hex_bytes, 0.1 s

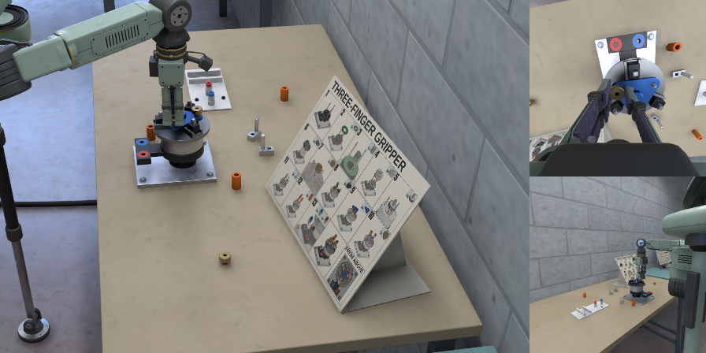R -174 980 1606, 0 100 0, -3 0 100, 22. Base. Camera 1139, 1 58 81, 100 -3 0

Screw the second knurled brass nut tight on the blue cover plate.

8008008007FD802AB9E11800800800
